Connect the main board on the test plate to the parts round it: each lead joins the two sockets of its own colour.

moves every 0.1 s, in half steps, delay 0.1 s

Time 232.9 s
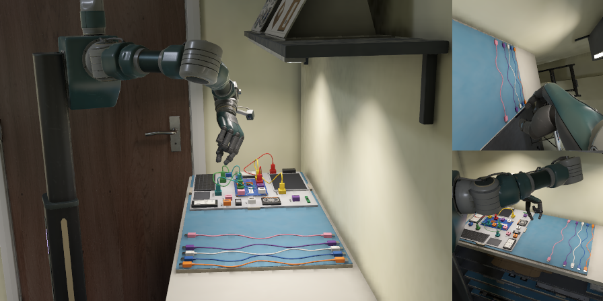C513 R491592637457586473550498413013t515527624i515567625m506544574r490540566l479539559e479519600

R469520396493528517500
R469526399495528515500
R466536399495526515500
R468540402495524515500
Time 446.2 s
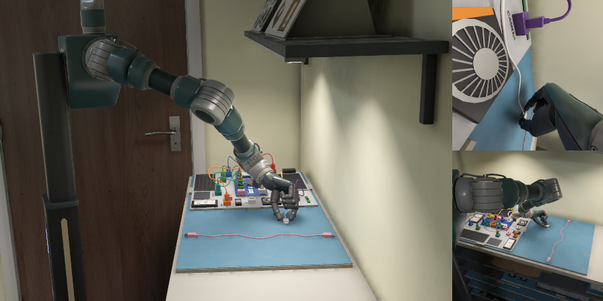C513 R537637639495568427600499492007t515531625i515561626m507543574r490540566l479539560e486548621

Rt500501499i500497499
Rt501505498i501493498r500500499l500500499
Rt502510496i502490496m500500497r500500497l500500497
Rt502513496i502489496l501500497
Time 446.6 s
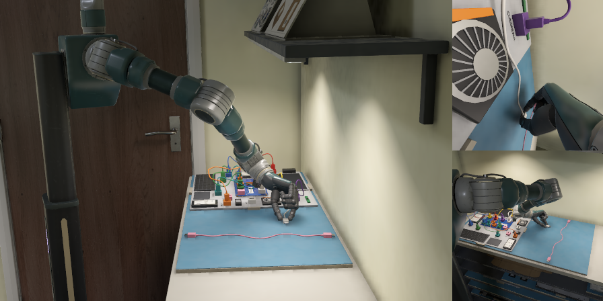C513 R537637639495568427600499492005t515531625i516559626m507543574r490540566l479539560e486548621

Rm500500497r500500497
Ri501488496m500500497r500500497l501501497
Rm500500497
Rm500500497r500500497l500500498
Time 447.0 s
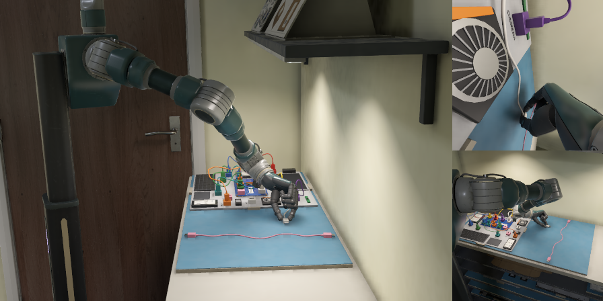C513 R537637639495568427600499492003t515533624i516558625m507543570r490540562l479539556e486548621

Rm500500497r500500497l500500498
hold
Rm500500497r500501498l500501498
hold
Rt501506498i501494498m500500499
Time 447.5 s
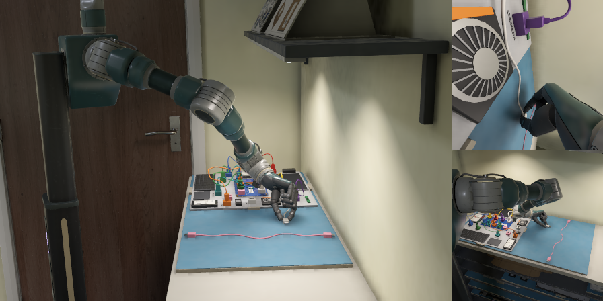C513 R537637639495568427600499492003t515532624i516558625m507544565r490540558l479540553e486548621

R499494501t500499500i500499500m500500502r500499501l500499501
R497486500503500500500i500501500m500500502
R496474498508500500500t500499500i500502500
R496466496513500499500t500499500i500502500
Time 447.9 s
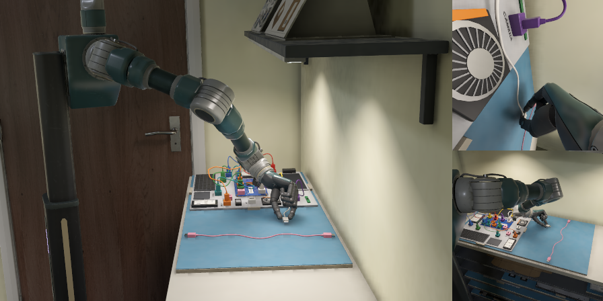C513 R537636639495570428600499492006t515531624i516560626m507544567r491539559l478539553e486547621

R496464493516502499500t500497500i499503500
R496472490514502498500t500495500i499506500m500500502r500500502l501500502
R498482489511500498500t500497500m500500505r500500504l500500502e493480474
R498492491t500499500r500500503l500501504
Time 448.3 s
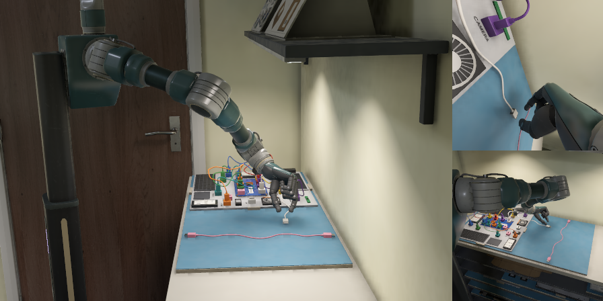C513 R537630638495577436600499492012t515527624i515564626m507544568r491539560l479539554e484542613

R497496497m499500505r500500502l500500503
Rm499500502r500500502l500500503
Rm499500502
Rm500500501r500500502l500500502
hold
R497500500r500501501
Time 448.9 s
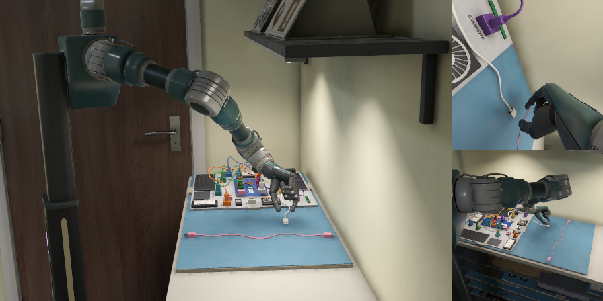C513 R537629637496578437600499492013t515527624i515567626m506543574r491539564l478539559e483540611

R497512503r499501501
R496524504501500501500
R496530504
R496526504
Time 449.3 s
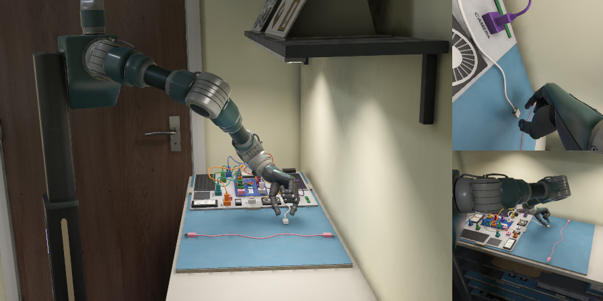C513 R537633637495578437600500492013t515527624i515567626m506543574r490540566l478539560e483542612

R496520504
R499512501
hold
hold
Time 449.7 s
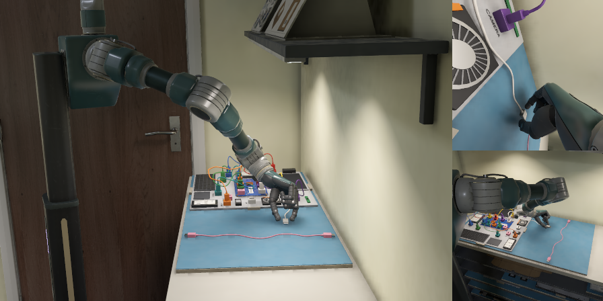C513 R537637637495578437600500492013t515527624i515567626m506543574r490540566l478539560e484544614

hold
Rt500505500i500493500
R496500501
Rt500505500i501493500
Rt500504500i501493499
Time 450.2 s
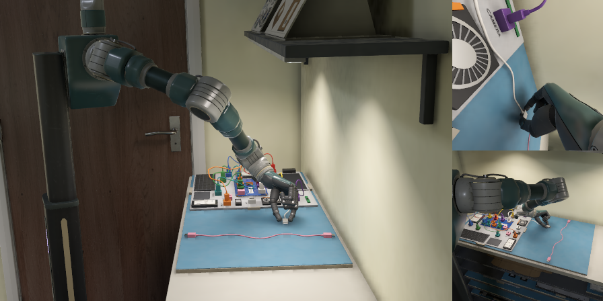C513 R537637637495578437600500492006t515531624i515561626m506543574r490540566l478539560e484545614

R499498501t500504500i500498499
Rt501503499i501494498
Rt501508497i502491497m500500498r500501498l501500498
Rt501511496i502487496m500500497r500500497
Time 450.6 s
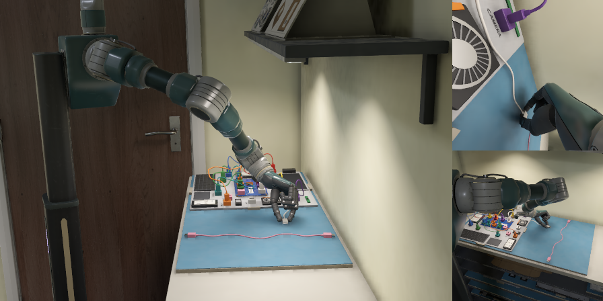C513 R537637637495578437600500492005t515532625i516559626m506543574r490540566l478539560e484545614

Rm500500497l501500497
Rt501511497m500500497r500500497
Rm500500497r500500497l501500498
Rm500500497l501500498
Rm500500497r500500497l500500498
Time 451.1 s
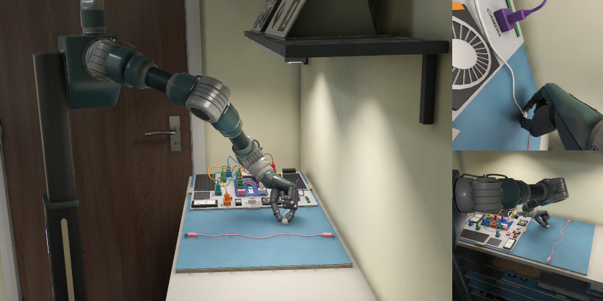C513 R537637637495578437600500492004t515532624i516558625m506544569r490540561l479540556e484545614

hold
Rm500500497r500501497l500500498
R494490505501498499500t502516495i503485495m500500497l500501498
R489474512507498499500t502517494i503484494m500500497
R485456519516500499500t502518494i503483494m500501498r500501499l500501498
